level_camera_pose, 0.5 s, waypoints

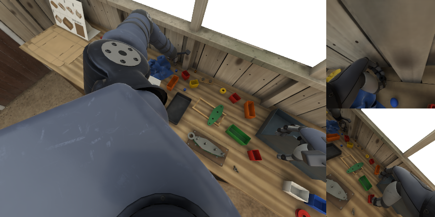R 382 405 52, 0 100 0, 39 0 92, 60, tips 15 9 124, 24 84 125, 6 85 126, -10 40 65, -22 38 59. L 95 720 706, 14 99 -1, -4 0 -100, 12, tips 15 -33 124, 24 -61 125, 6 -60 125, -10 -40 64, -21 -39 57. Base. Head 62 66. Camera 1587, 0 91 41, 100 0 0
R596601263500600500539500592060t500500500i500500500m500500500r500500500l500500500 L524680427514599499496500400012t500500500i500500500m500500500r500500500l500500500 B500500500 E500500

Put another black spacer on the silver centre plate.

R596601263499600500539500592061 L524669421514599499493500400000t501488496i499507498m499508497r500500495l501500497
